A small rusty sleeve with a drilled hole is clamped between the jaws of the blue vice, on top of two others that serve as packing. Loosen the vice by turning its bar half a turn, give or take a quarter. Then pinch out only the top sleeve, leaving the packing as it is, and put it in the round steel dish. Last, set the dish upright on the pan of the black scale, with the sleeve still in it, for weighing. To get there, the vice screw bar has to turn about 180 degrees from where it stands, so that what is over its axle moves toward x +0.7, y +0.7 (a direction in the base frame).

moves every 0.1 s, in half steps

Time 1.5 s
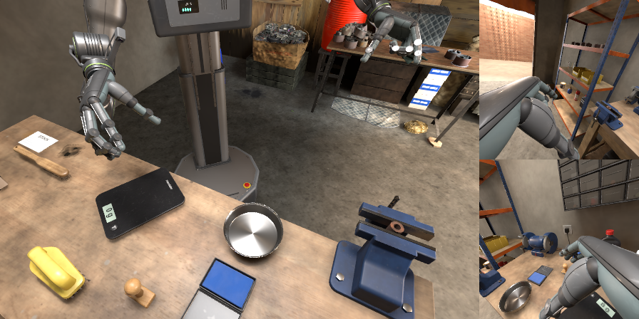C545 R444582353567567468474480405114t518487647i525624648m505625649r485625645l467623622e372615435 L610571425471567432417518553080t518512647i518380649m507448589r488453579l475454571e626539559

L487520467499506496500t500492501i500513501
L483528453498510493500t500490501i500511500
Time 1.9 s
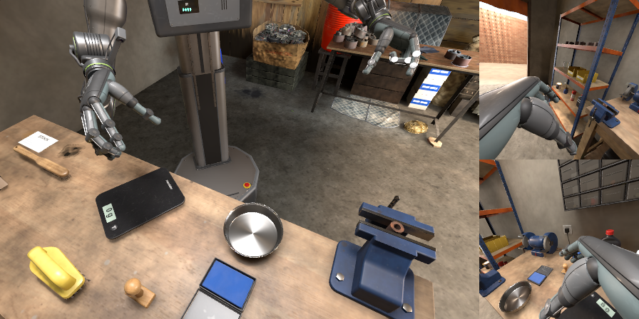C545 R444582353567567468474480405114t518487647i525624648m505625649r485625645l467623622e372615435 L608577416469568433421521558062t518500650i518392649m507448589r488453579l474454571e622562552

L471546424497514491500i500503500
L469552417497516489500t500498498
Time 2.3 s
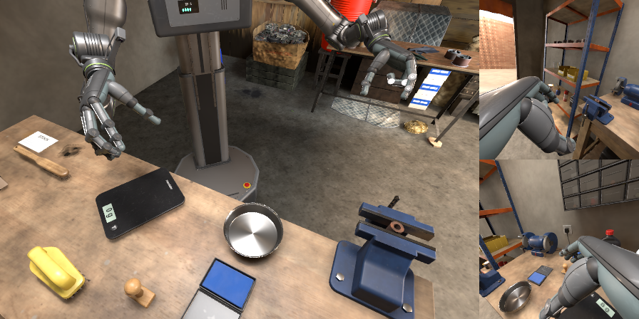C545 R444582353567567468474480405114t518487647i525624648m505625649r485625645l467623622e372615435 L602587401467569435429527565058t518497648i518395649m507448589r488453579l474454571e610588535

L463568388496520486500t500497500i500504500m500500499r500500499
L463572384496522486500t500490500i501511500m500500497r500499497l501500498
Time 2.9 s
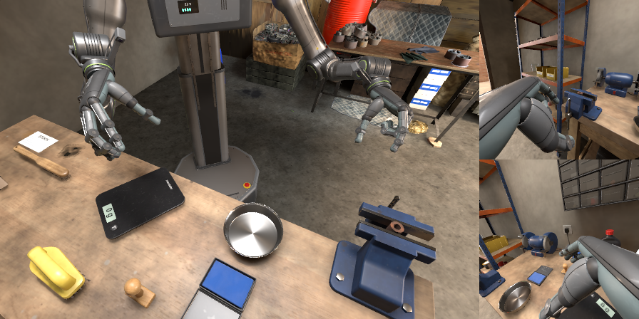C545 R444582352567567468474480405114t518487647i525624648m505625649r485625645l467623622e372615435 L592607370462571440449538577053t518493648i518395649m507448589r488452579l475454571e587609504

L472558408495516488500
L478544428497512491500
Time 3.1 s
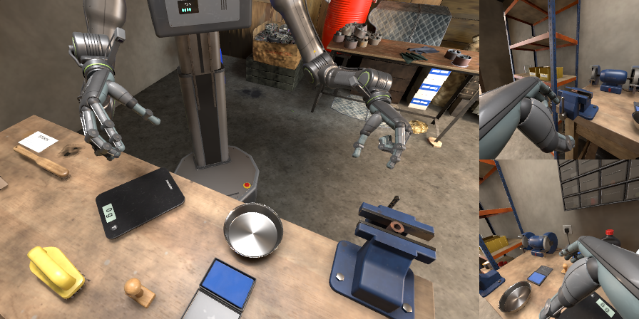C545 R444582352567567468474480405114t518487647i525624648m505625649r485625645l467623622e372615435 L589612361461571442454540579054t518493648i518395649m507448589r488452579l475454571e582610495

L486530452498508493500
L494518473497504495500
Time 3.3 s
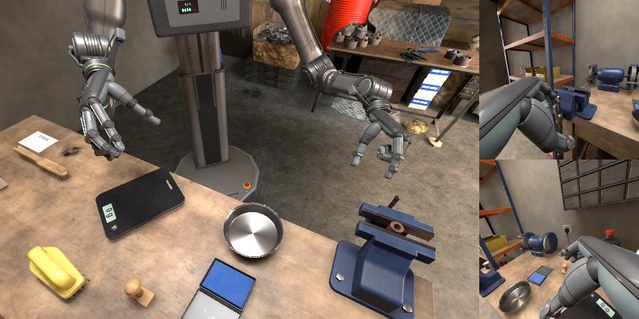C545 R444582352567567468474480405114t518487647i525624648m505625649r485625645l467623622e372615435 L587615357461572442457541580054t518493648i518395649m507448589r488452579l475454571e579610490

hold
L500502500
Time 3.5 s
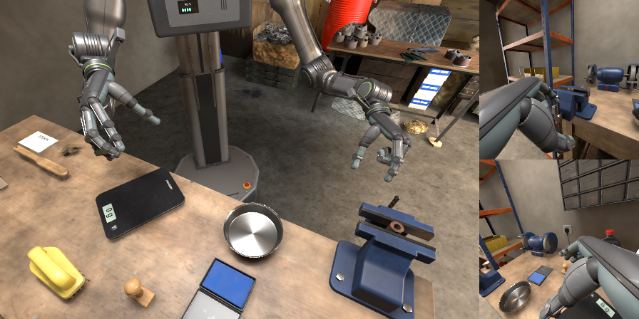C545 R444582352567567468474480405114t518487647i525624648m505625649r485625645l467623622e372615435 L587616356461571442458542580054t518493648i518395649m507448589r488452579l475454571e578610489

hold
L499498502
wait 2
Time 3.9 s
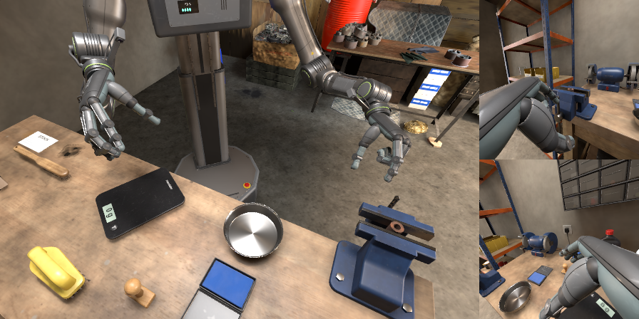C545 R444582353567567468474480405114t518487647i525624648m505625649r485625645l467623622e372615435 L587616356461571442458542580054t518493648i518395649m507448589r488452579l475454571e578610489

hold
L501496504
hold
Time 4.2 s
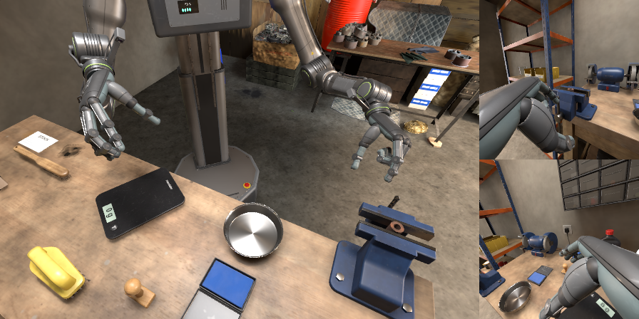C545 R444582352567567468474480405114t518487647i525624648m505625649r485625645l467623622e372615435 L587616356461571442457542580054t518493648i518395649m507448589r488452579l475454571e578610489

hold
hold
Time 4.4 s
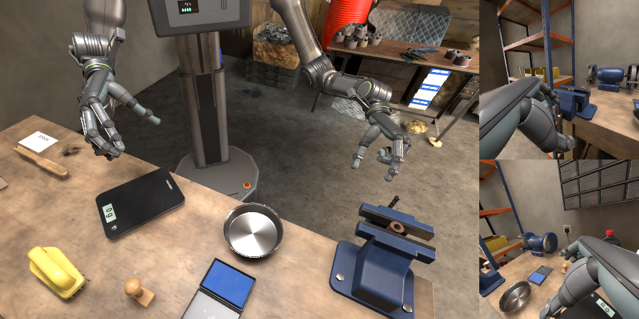C545 R444582352567567468474480405114t518487647i525624648m505625649r485625645l467623622e372615435 L587616356461571442457542580054t518493648i518395649m507448589r488452579l475454571e578610489

L497502497
L492508491
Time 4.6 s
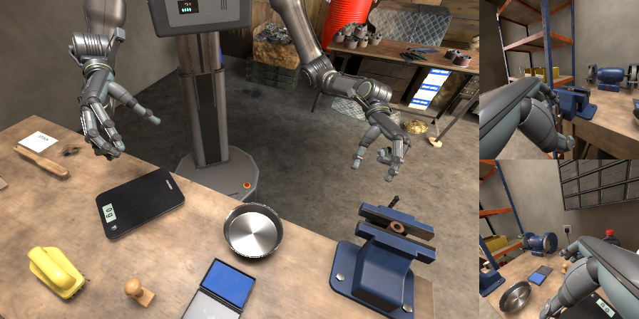C545 R444582353567567468474480405114t518487647i525624648m505625649r485625645l467623622e372615435 L587616356461571442457542580054t518493648i518395649m507448589r488452579l475454571e578610489

L488518479
L484528470
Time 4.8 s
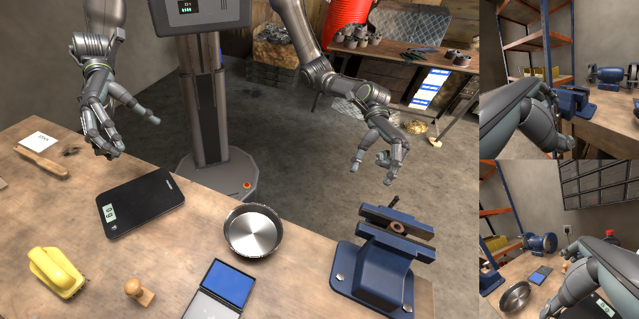C545 R444582353567567468474480405114t518487647i525624648m505625649r485625645l467623622e372615435 L586618354461571442458542580054t518493648i518395649m507448589r488452579l475454571e577610488

L480534462
L481538461
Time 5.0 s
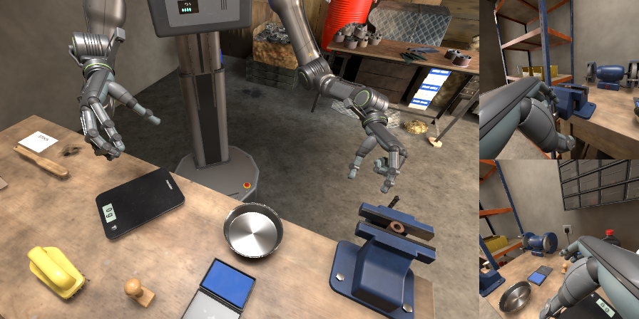C545 R444582352567567468474480405114t518487647i525624648m505625649r485625645l467623622e372615435 L585622350461571442458542580054t518493648i518395649m507448589r488452579l475454571e575610484

L489530461503500499500
L497520463
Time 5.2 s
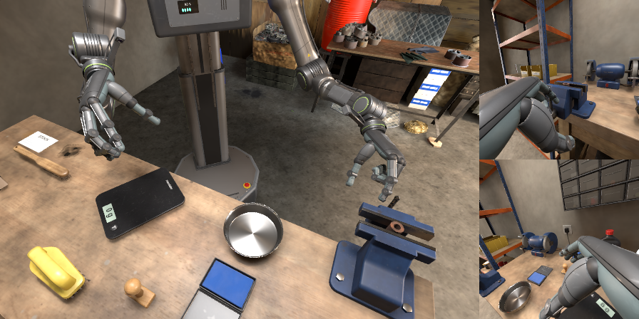C545 R444582352567567468474480405114t518487647i525624648m505625649r485625645l467623622e372615435 L584624347461572442458542580054t518493648i518395649m507448589r488452579l475454571e573610481

L511510470504498501500
L522502477
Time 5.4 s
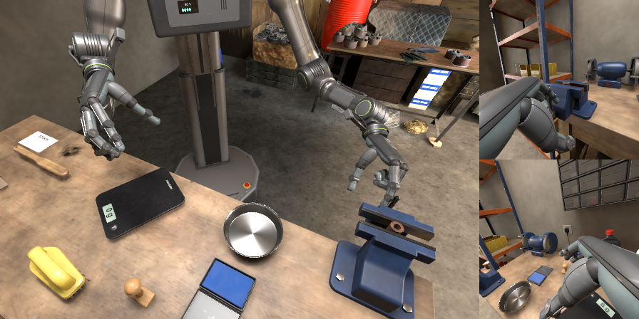C545 R444582352567567468474480405114t518487647i525624648m505625649r485625645l467623622e372615435 L584625344461572443457541581053t518493648i518397650m507448589r488452579l475454571e572608478

L531498480503496503500
L539500481505496504500
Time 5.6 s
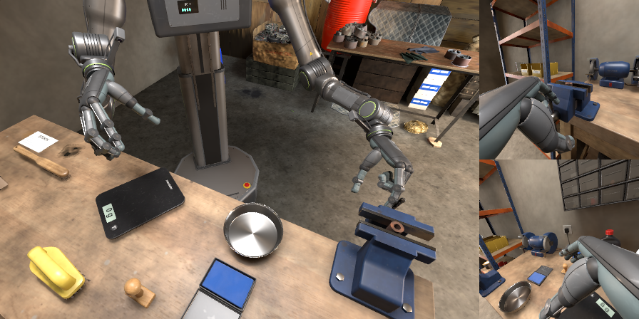C545 R444582353567567468474480405114t518487647i525624648m505625649r485625645l467623622e372615435 L586625342461572443457540581052t518493648i518398650m507448589r488452579l475454571e574606475

L548508479507494504500
L553518479508494502500i499496499
